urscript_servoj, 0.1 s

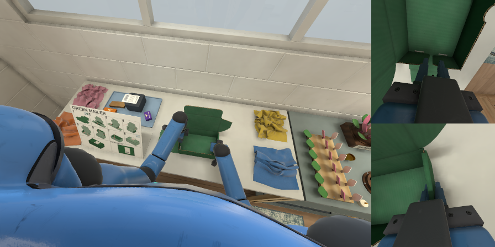R joints -22 -8 92 -12 -56 23, 472 -99 37, 50 2 -86, 5 -100 1, 13. L joints -13 5 92 0 -98 -76, 448 131 78, -3 0 -100, -100 -3 3, 26. Torso joints 756. Base. Head 13 60. Camera 93 16 905, 49 12 -86, 23 -97 0
servoj([-0.3798, -0.1310, 1.6079, -0.2038, -0.9848, 0.4000]) # right
rq_move(218) # right
servoj([-0.2227, 0.0838, 1.5983, 0.0047, -1.7182, -1.3197]) # left
rq_move(184) # left
set_torso([0.756])
set_base([0.000, 0.000, 0.0000])
set_head([0.2348, 1.0454])

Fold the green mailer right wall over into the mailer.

servoj([-0.3853, -0.1271, 1.5843, -0.2332, -0.9533, 0.4179]) # right
rq_move(229) # right
servoj([-0.2214, 0.0864, 1.5656, 0.0095, -1.6953, -1.3202]) # left
rq_move(175) # left
set_base([0.000, 0.000, -0.0003])
set_head([0.2323, 1.0454])
